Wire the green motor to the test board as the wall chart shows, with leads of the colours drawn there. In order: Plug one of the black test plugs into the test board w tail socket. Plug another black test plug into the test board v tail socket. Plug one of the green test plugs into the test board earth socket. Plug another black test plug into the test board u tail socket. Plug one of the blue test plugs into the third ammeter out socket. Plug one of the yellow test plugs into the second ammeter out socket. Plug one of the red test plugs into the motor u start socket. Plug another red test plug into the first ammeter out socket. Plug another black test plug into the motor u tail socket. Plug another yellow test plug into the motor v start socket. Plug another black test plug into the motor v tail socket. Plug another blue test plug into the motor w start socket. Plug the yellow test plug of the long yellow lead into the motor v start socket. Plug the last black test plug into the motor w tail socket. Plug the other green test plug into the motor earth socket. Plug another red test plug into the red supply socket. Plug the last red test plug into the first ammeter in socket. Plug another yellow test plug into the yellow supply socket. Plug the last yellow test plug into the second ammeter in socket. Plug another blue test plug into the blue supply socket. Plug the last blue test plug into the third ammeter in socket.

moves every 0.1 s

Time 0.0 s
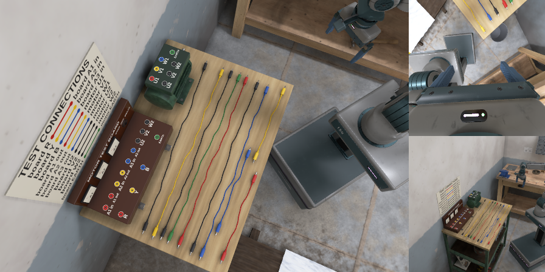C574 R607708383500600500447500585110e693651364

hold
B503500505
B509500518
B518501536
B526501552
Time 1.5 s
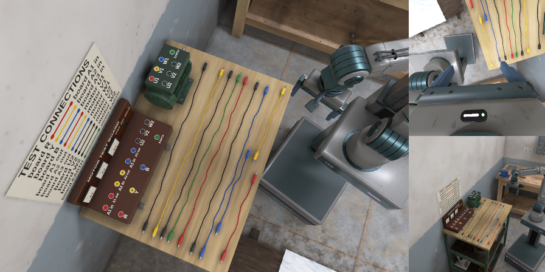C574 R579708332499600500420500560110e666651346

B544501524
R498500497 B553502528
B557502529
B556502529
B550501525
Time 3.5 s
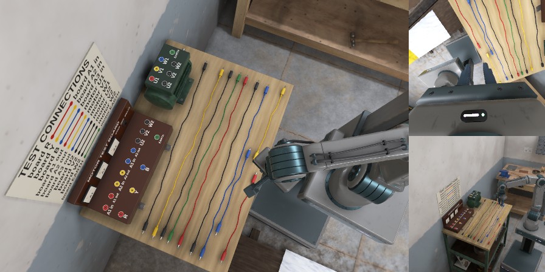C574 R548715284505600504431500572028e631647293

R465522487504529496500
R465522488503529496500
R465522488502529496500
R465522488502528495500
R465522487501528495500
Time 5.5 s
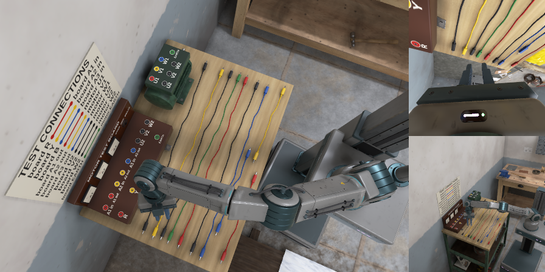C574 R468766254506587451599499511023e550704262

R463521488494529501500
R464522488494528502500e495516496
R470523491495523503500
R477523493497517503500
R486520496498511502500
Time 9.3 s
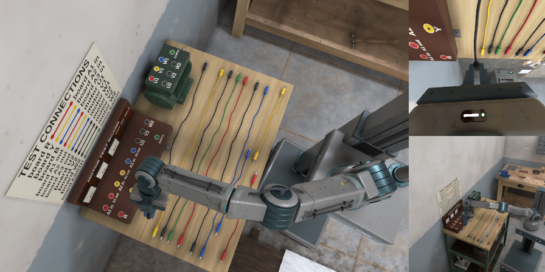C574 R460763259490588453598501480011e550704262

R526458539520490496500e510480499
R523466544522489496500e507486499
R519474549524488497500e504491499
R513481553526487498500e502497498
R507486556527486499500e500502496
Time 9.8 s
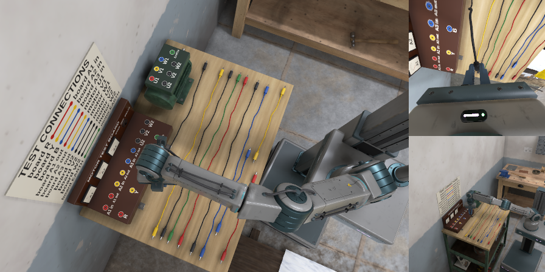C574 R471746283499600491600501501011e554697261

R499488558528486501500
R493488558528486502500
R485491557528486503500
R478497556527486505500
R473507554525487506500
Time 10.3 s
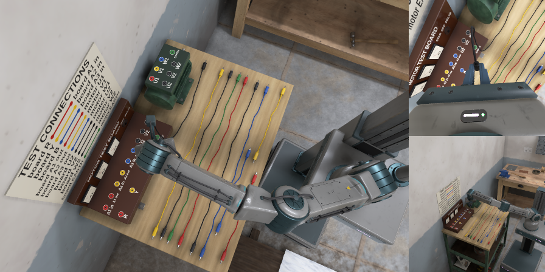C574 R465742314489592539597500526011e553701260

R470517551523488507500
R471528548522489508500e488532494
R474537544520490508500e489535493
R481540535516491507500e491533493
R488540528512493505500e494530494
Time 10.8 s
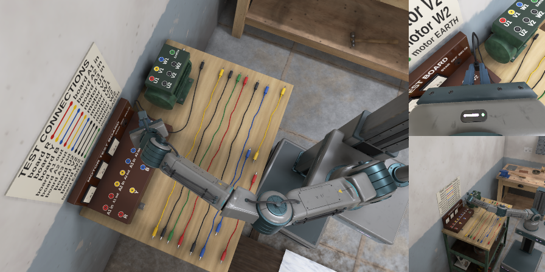C574 R451757338469570564590500544011e547716258

R493534517507495504500e495523496
R497527508504497502500
R499518503
R500511501
hold
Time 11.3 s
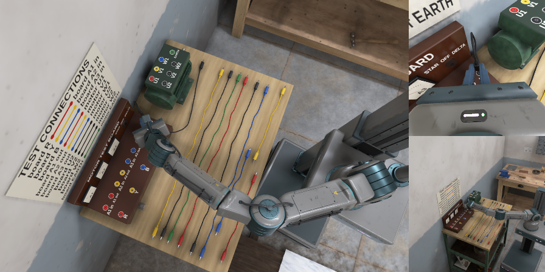C574 R449770343463564568588500548011e545724257

R500502500
hold
hold
hold
R501502500
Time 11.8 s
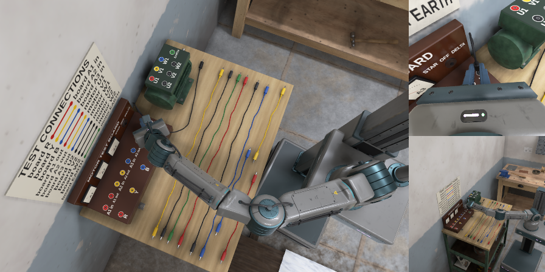C574 R449771343463564568588500548011e545725257

R502505501
R502509501
R502511501
R501512501
R501513501
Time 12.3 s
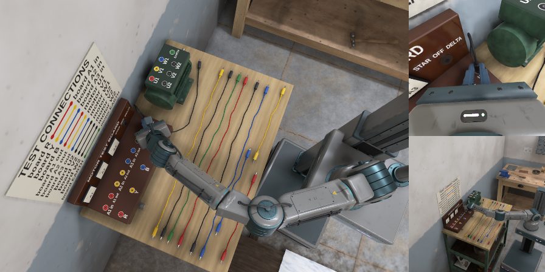C574 R449776343463564568588500548011e545727257

R501515500
R500516499
R500516499
R500518500
R500516500
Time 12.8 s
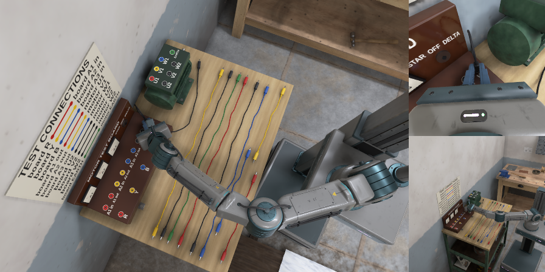C574 R450779343462562569588500548011e545730256

R500515500
R500510500
R500505500
R500504500
hold
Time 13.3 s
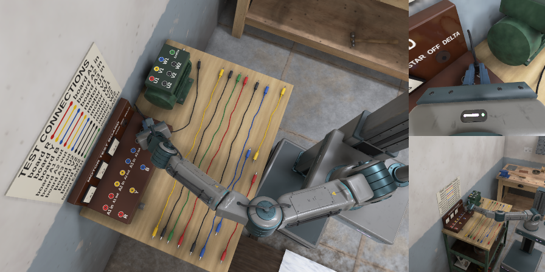C574 R449779343463563568588500548011e545729256

hold
R500498500
R501493500
R501488499
R501484499
R501489500
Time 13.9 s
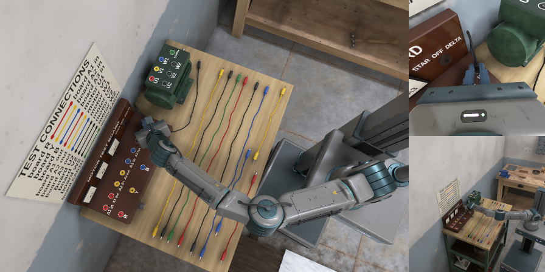C574 R450775343463564567588500548011e545726257

R502497502
R507501508
R512501512
R515501516
R516501517
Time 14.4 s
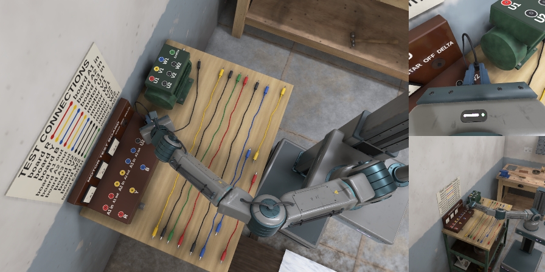C574 R454774348463564567588500548011e546722257

R515504515500501500500
R512507512
R507510507
R502510502
R497504498
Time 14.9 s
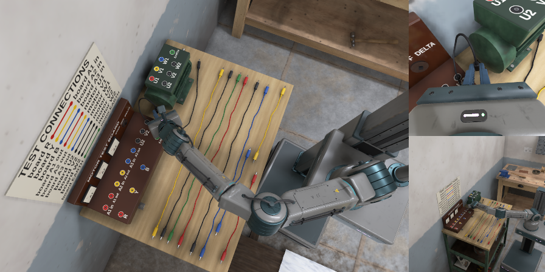C574 R459778353464564568588500547011e546721258

R494496496
R493489495e500502499
R492487494e500502499
R488490490
R486495486
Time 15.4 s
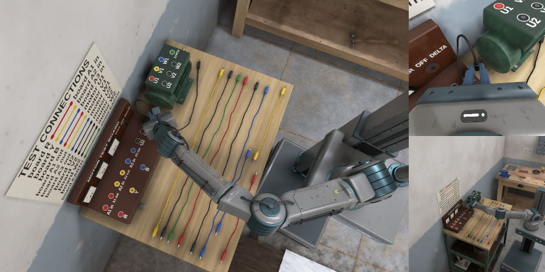C574 R454774350464564568588500547011e545722258

R487499484
R489500485
R492500489
R496500494500499500500
hold
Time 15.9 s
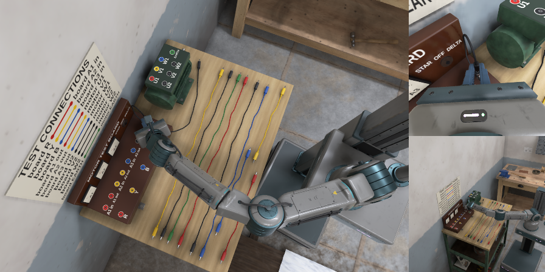C574 R449774343464564568588500548011e545726257

hold
hold
hold
R501501500
R501503500
R500505499
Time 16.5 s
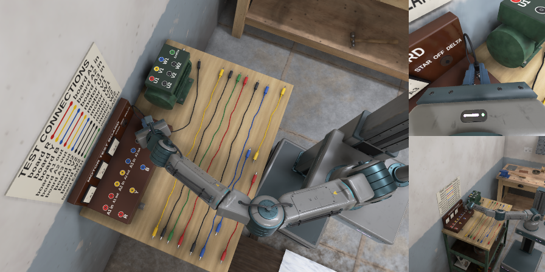C574 R450774343463564567588500548011e545725257

R500508499
R500512500
R500513500
R501516499
R501515499
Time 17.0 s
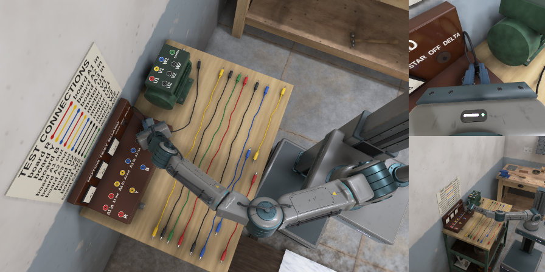C574 R450778343462562568588501548011e545728256

R501516500
R500515500
R501512499
R501507499
R501501500
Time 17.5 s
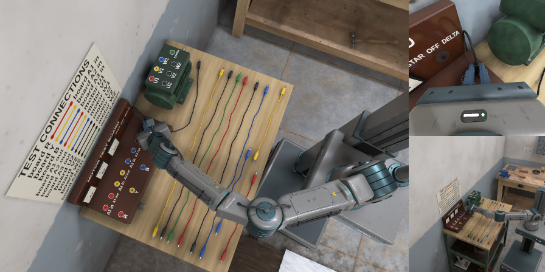C574 R450779343462563568588500548011e545729256

R501500500
hold
R501500499
hold
R501500499500500500512
hold
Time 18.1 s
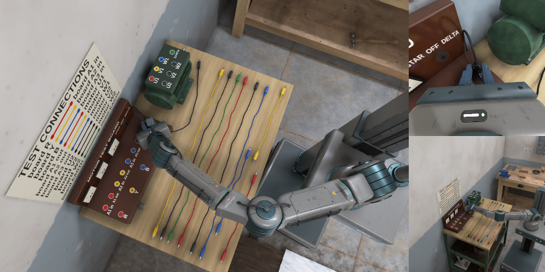C574 R450779343463564568588500548023e545728256

hold
hold
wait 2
R501496498
R503491494
R506484487499501499500
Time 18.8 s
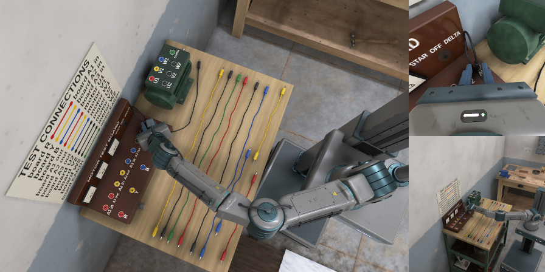C574 R451777341463564567588500548023e545727255

R509479482497502499496
R510478474493504497500
R510481466489507495500
R509486458483510493500e503484504
R510491452478513491500e500486514
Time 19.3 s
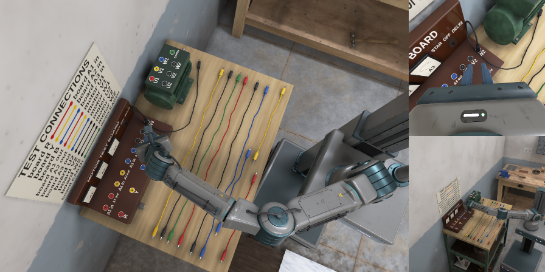C574 R456767323477579556593501537019e549717252

R513495449475514491500e498486518
R515499449473515492500e500486519
R516502448473515494500e500487515
R515503449473515496500e501487511
R511505448472514497500e502489509
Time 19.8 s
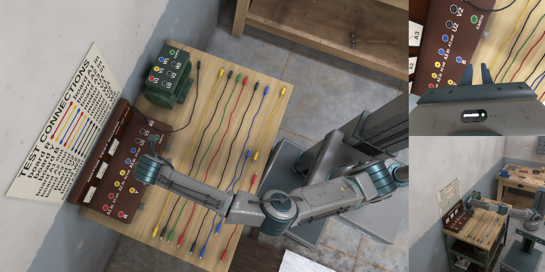C574 R464766295498599516599501510019e549710259

R507505448472514498500e501491509
R503505449472514500500e502491506
R501505449472515501500
R502506449472515503500
R503508450472514505500
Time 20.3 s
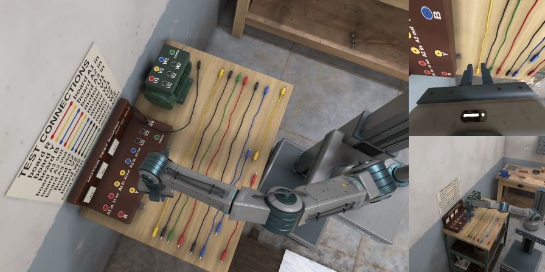C574 R466769268494594466599500484019e551703260

R505511450473514506500
R506515453475514507500
R507520460479512507500e510489488
R506523470484509506500e504497491
R503522481490506503500e499504495
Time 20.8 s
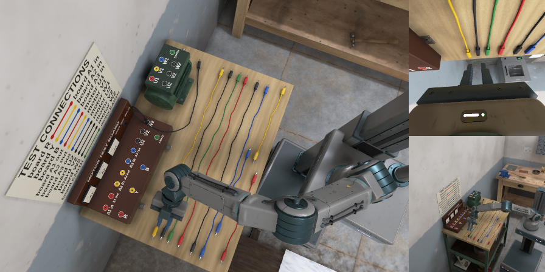C574 R470778246475573436593500463019e557696254

R501519492495503502500
R501513497
R501506500
R500502501
hold
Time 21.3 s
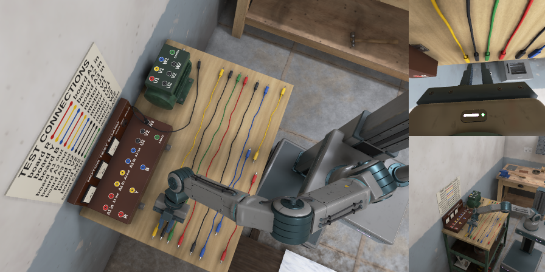C574 R470783245473571435592500462019e556698254

R500500500
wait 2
R498502495500498500500
R497506490500497500500
R497512490500497500500
R498516494500498500500
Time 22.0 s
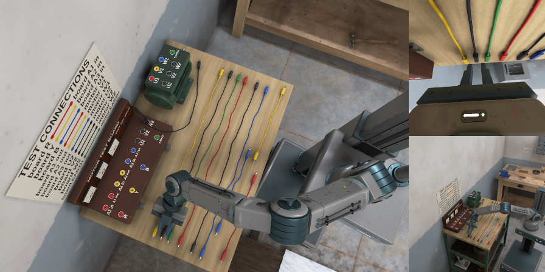C574 R469786242475571434594500465019e555701253

R499514497
R499510499
R500504500
hold
hold
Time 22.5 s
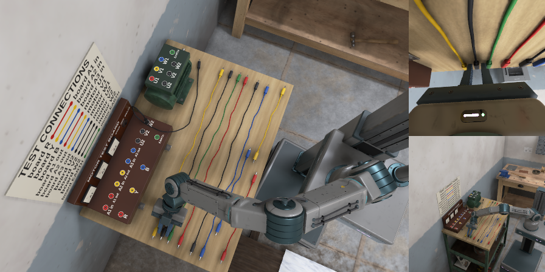C574 R468790241475571433594500466019e553704254

R500500499500500500491
hold
hold
hold
R500501500
R500504500
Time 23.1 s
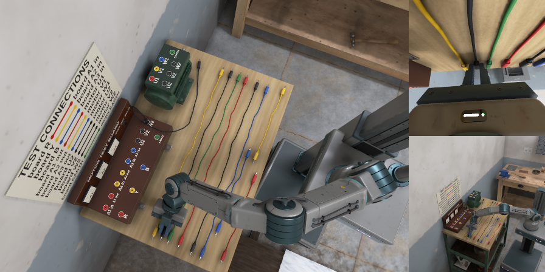C574 R468790241475570433594500466012e553704253

R500508501
R500508501
R500507500
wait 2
R500501500501500499494
R500493501501500499494
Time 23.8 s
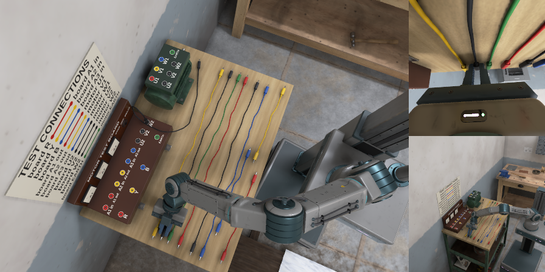C574 R468791241476570433594500466012e553704254

R499478502502499500494
R499464505503498500500e508485498
R497455512506497498500
R496451519509495496500
R495448528513493495500
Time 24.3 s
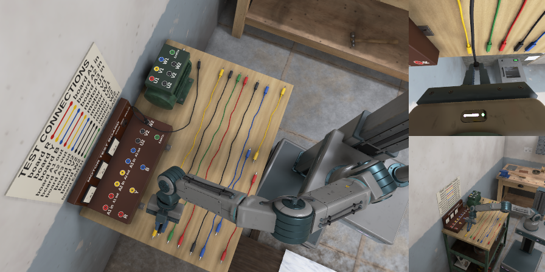C574 R467772246481577439595500470011e556697255

R497449533516491495500
R501454538519489495500
R505460542521488496500e495502512
R510470546523487496500e496503507
R512479548524487497500
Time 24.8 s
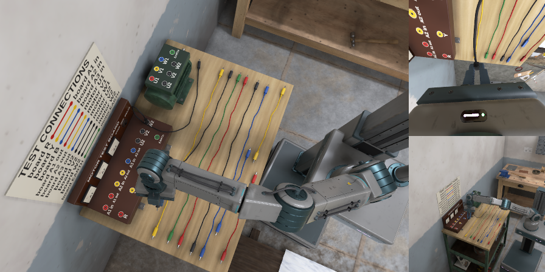C574 R468749268497595469600500490011e555696262

R511485551526487498500
R507489553527486499500
R500490553527485501500
R494491554527485503500
R486495554526486504500
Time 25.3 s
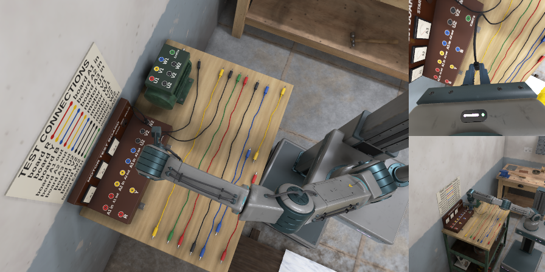C574 R470743294498599512599500514011e555696260

R479502552525486505500e493517494
R472513549524487506500
R469523545522488507500
R468532542520488507500
R469538539518489507500
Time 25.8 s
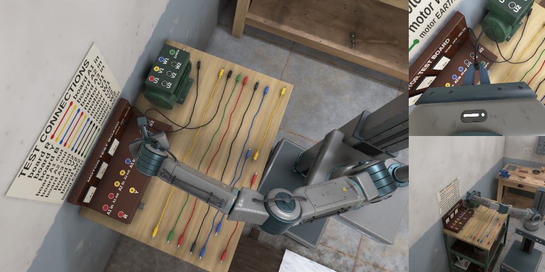C574 R455751323479582552592500538011e550708259

R474541532514491507500
R481540524510493505500
R489534514506496504500
R495527506503498502500
R499517501
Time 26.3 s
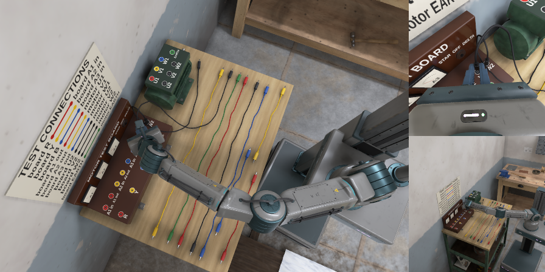C574 R446769334467571563588500547011e545721259

R500510500
hold
R500502500
hold
hold
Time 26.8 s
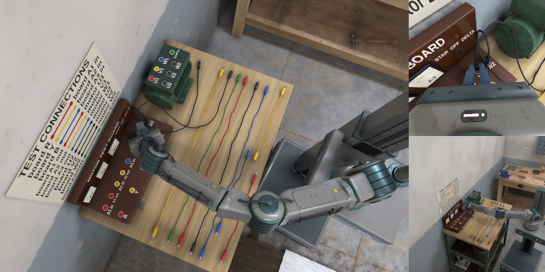C574 R446772334466571562588500547011e545723259

hold
R501502500
R501503500
R500505500
R500508500
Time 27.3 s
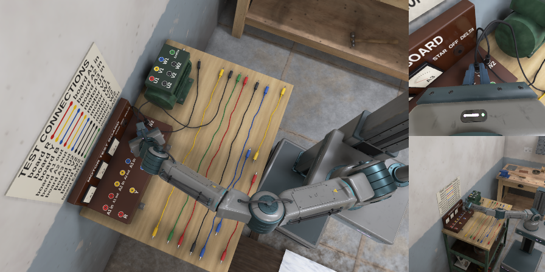C574 R446774334466571562588500547011e545723259

R500511500
R500512500
R500513499e500511497
R501516499e499510498
R501516499e499507500
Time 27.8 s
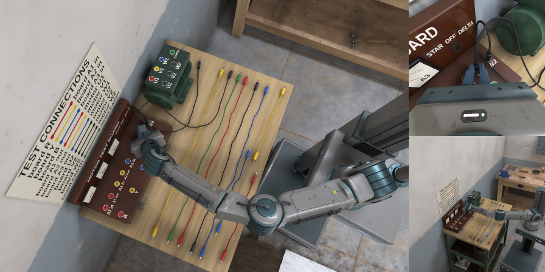C574 R446778334465569564588500548011e545727258

R501517500e499506502
R501514500
R501513500
R501508500
R501503500
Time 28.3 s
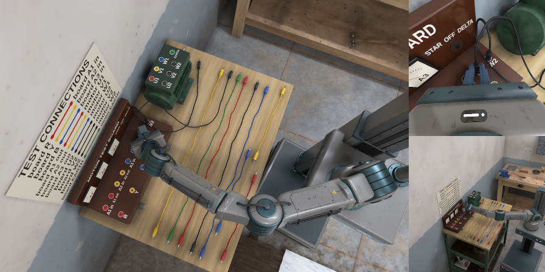C574 R446779334465569563588500548011e545728258

R501502500
hold
hold
R501501499499500500512
hold
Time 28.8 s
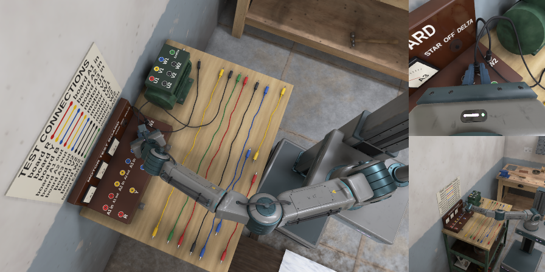C574 R446779334466570562588501548023e545727258

hold
R500500500500500499500
R500500501
hold
hold
hold
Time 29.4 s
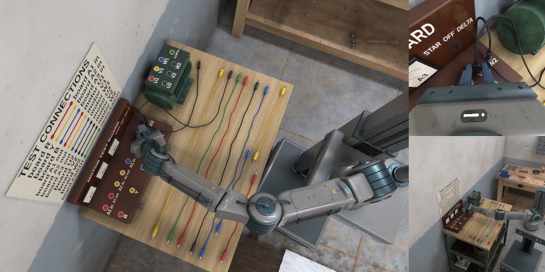C574 R446779334466571562588500548023e544727259

R501496497
R503491494
R506484489
R508480485498501499500
R510481476494504498500
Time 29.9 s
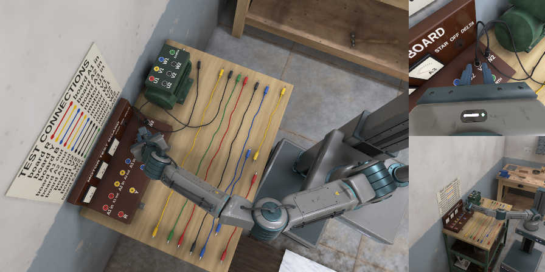C574 R449772328467572561588500547023e547722255

R513487469490507495500
R515495461484510493500
R518501456479513492500
R520505454476514492500
R520506451475514493500
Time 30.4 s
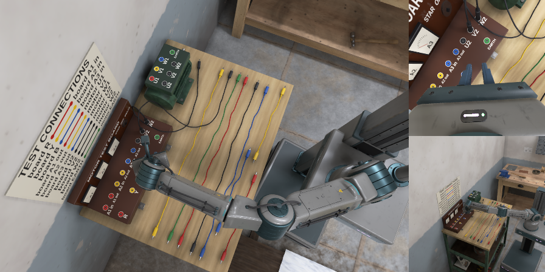C574 R457770308487590541595501530023e549714256

R518506451474515494500e500491509
R516505451474515495500e500492508
R512506451473514497500e502490507
R510505451473514498500
R510505452473515500500
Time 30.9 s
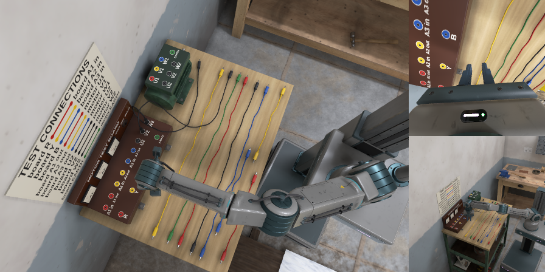C574 R466773279500600491600500501023e550708259

R510505452473515501500
R512504452473515503500
R513504453474515504500
R514504454475514506500e517476489
R513505456477513507500
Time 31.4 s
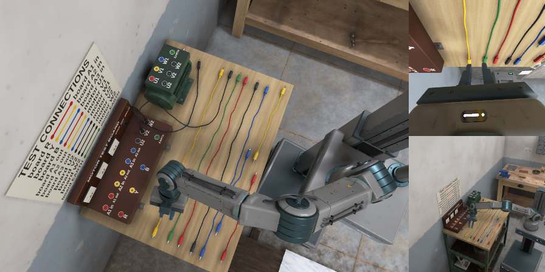C574 R473775253485584447596501473023e557695255

R511510463481511506500
R509514473485509505500
R505516484491505503500
R502515493496502501500
R501511498498501500500
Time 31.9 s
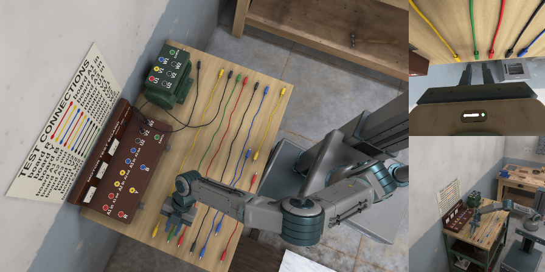C574 R476782242474571435593500463023e560692253

R500506500
hold
hold
hold
R499501496
R497503492
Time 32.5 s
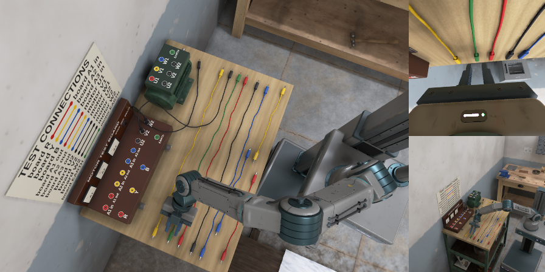C574 R476783242474571434593500462023e559693253

R496507490500499500500
R497510490
R498513494
R499513498
R500510500
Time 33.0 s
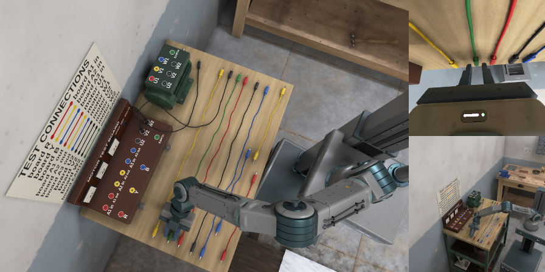C574 R475788237474571434593499463023e558697252

R500506500
hold
hold
R500500500500500501487
hold
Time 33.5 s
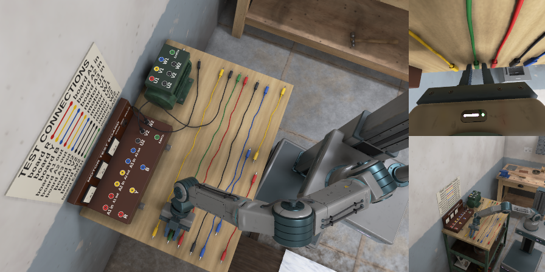C574 R475790238474570434593500463022e557698252

hold
R500501500
hold
R500505500
R500509500e497507496
R500509500501500499500
hold
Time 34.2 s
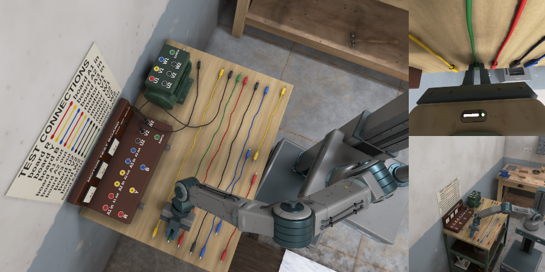C574 R475791238473570434593500463012e557699251

hold
R500501500501500500494
R500494500501500500494
R500480502501499499494
R499466505502499499500
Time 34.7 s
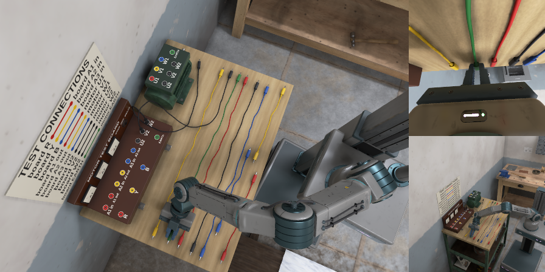C574 R475787238475571434593500464011e558697251

R498456511505497498500
R497451517509495497500
R496449525513492495500e506490504
R495450531516491494500e500497506
R495454536518490495500e495501510
